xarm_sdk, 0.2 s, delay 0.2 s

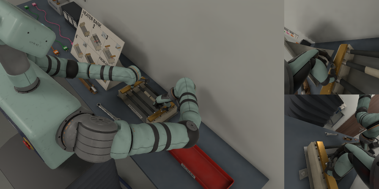R 451 -138 72, 0 0 -100, -43 90 0, 2, tips 15 28 90, 15 48 91, 6 38 53. L 482 89 59, 1 1 -100, -61 -79 -1, 5, tips 11 -27 91, 19 -51 92, 5 -38 53. Base. Camera -108 -540 1011, 46 44 -77, 68 -74 -1
right.set_servo_cartesian([450.8, -137.5, 72.3, 179.9, 0.0, -154.3])
right.set_gripper_position(25)
right.move_thumb(15.3, 27.8, 89.9)
right.move_index(15.4, 48.1, 91.1)
right.move_middle(5.7, 37.5, 52.5)
left.set_servo_cartesian([482.5, 88.8, 59.2, -179.4, 0.0, -37.9])
left.set_gripper_position(52)
left.move_thumb(10.6, -27.2, 90.7)
left.move_index(18.5, -51.3, 91.8)
left.move_middle(5.4, -38.2, 53.1)
base.move(0.0, 0.0, 0.0)

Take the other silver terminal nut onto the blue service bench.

right.set_servo_cartesian([450.4, -137.2, 72.7, 179.9, 0.0, -154.3])
right.set_gripper_position(0)
right.move_thumb(16.5, 36.2, 86.2)
right.move_index(16.5, 40.8, 87.7)
right.move_middle(5.7, 37.5, 52.4)
left.set_servo_cartesian([484.3, 89.7, 61.6, -180.3, -0.2, -82.8])
left.set_gripper_position(114)
left.move_thumb(14.2, -23.6, 90.8)
left.move_index(14.7, -56.0, 91.7)
left.move_middle(5.4, -37.4, 61.1)
base.move(0.0, 0.1, 0.0)
